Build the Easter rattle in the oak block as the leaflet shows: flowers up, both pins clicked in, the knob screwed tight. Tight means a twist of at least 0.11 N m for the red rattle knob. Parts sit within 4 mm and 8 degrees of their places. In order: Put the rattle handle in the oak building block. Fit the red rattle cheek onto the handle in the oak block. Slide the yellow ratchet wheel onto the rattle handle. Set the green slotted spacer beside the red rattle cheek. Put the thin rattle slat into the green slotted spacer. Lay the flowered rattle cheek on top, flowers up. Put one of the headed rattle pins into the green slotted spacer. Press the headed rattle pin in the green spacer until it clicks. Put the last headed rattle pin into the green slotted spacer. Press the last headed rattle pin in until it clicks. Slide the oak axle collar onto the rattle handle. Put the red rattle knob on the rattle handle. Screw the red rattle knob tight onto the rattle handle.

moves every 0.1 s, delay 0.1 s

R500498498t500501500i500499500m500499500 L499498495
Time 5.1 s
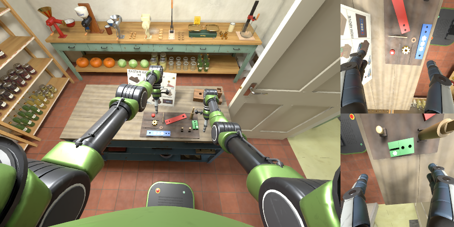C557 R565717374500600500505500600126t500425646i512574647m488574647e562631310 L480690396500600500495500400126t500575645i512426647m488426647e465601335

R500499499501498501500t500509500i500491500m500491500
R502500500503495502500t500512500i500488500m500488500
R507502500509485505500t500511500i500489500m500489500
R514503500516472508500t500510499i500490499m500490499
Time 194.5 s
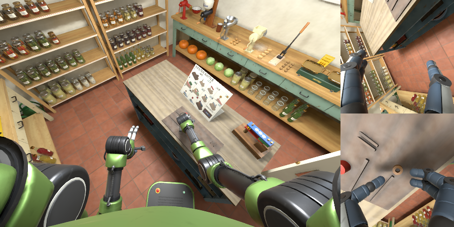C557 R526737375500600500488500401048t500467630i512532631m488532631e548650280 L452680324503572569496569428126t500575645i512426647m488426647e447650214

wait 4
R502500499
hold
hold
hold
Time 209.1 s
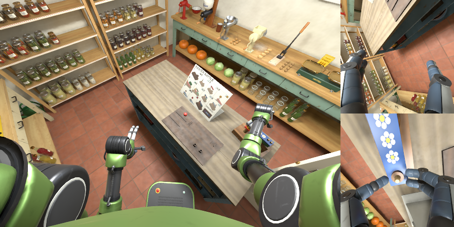C557 R649706362501600499408501460032t500475629i512524631m488524631e584645284 L452680324503572569496569428126t500575645i512426647m488426647e446650214

hold
R499490499
hold
hold
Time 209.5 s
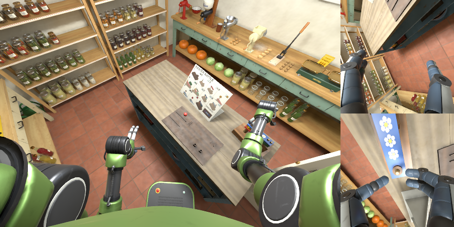C557 R649700363501600499408501460032t500475629i512524631m488524631e584645284 L452680324503572569496569428126t500575645i512426647m488426647e446650214

hold
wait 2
Rt500498503i500502502m500502502
Rt500487511i500513510m500512510
Rt500469517i500531516m500530516
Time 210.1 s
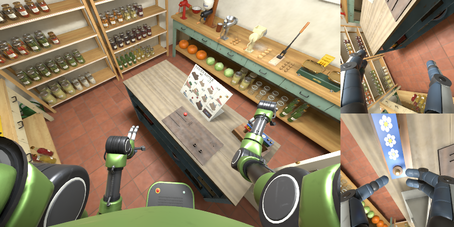C557 R649700363501600499408501460034t500474631i512525632m488525632e584645284 L452680324503572569496569428126t500575645i512426647m488426647e446650214

Rt500458514i500538514m500538514
Rt500465505i500533506m500533506
hold
Rt500491498i500512498m500511498
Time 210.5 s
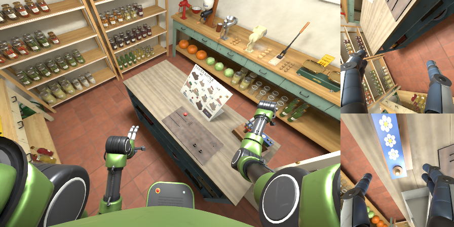C557 R649700363501600499408501460117t500431647i512565648m488566648e584645284 L452680324503572569496569428126t500575645i512426647m488426647e446650214

Ri500507499
Rm500504499
R497499499t500510500i500490500m500491500 L499501496
R493499499500499500500t500513500i500488500m500488500 L499504492498500500500
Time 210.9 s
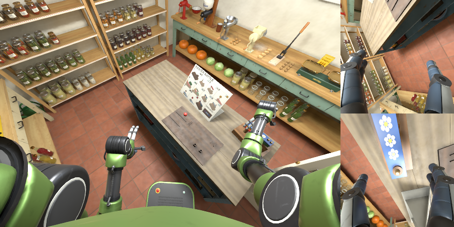C557 R649700363501600499408501460126t500425645i512574647m488573646e584645284 L452680324503572569496569428126t500575645i512426647m488426647e446650214

R479498499500497500500t500512500i500489500m500488500 L499511477495500500500
R460497499500494500500t500511499i500490499m500489499 L499521458490500500500
R441496499500492500500t500511500i500489500m500489500 L498529437486500501500
R427494499500490500500t500512500i500489500m500488500 L497533423483500501500
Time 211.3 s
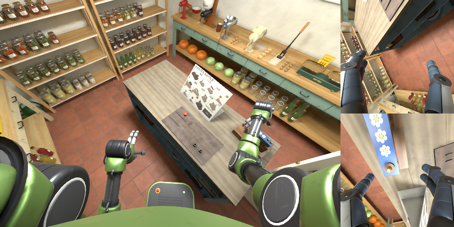C557 R641700362501600499410501457099t500442645i512558647m488557646e581647282 L452685315503576564496564424126t500575645i512426647m488426647e446648209

R419494498500489501500t500512500i500488500m500487500 L497532417482500501500
R416494499500488501500t500512500i500488500m500488500 L496528417482500501500
R416494499500487501500t500512500i500488500m500488500 L497521429485500501500
R416495500500487501500t500512500i500488500m500488500 L497514449489500501500
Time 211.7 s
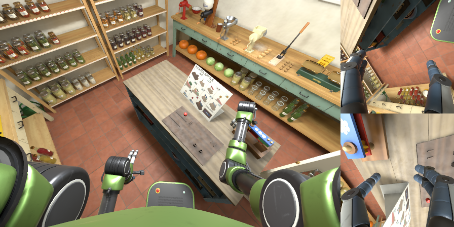C557 R616698363501600500416501446070t500456646i512544647m488542647e571652275 L452695289502588548495548413126t500575645i512426647m488426647e443637194

R416495500500488501500t500512500i500488500m500488500 L499507471
R416495500500488501500t500512500i500488500m500489500 L499503486
R416494500500488501500t500503500i500497500m500498500
R416494500499487501500t500511497i500491498m500491498 L500500498499500500500
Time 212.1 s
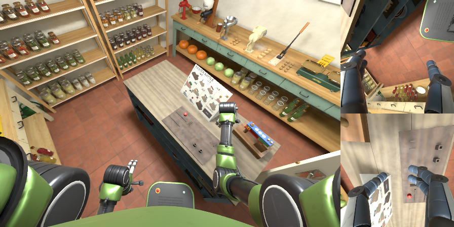C557 R588696363501600500424501435043t500470646i512531647m488529647e563655268 L451698279501591542495542409126t500575645i512426647m488426647e440631187

R416495499499488501500t500502500i500498500m500498500
R416495499500488501500t500510498i500492499m500492499
R416495499500488501500t500498501i500499501m500500501
R416494499500488501500
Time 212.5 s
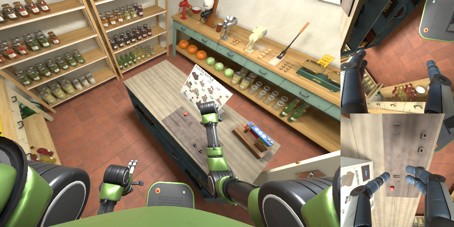C557 R561695363502600500434501425031t500477644i512525646m488524646e558655266 L451698279501591541495541409126t500575645i512426647m488426647e440631187

R417494500500487501500
R417494500500488501500
R416495500500488501500m500501500
R416494500500488501500
